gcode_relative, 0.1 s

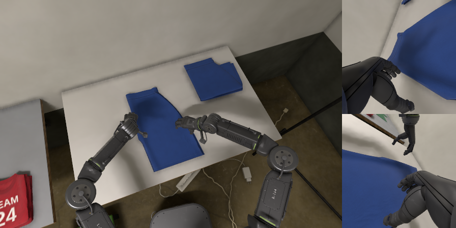R 582 -93 96, 3 10 -99, 56 82 10, 65, tips 13 0 104, 17 78 105, 3 78 105, -11 79 102, -23 79 90. L 662 162 96, 1 24 -97, -95 31 7, 64, tips 12 -1 104, 17 -78 105, 3 -78 105, -10 -79 102, -23 -80 90. Base. Camera 266 49 1080, 39 -9 -92, -20 -98 1

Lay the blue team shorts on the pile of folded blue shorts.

T1 G91 G1 X4.5 Y-0.2 Z-2.2 A-0.5 B0.2 C-3.2 S65.2
T2 G91 G1 X-3.5 Y-3.7 Z-2.0 A-0.9 B0.1 C1.6 S64.6
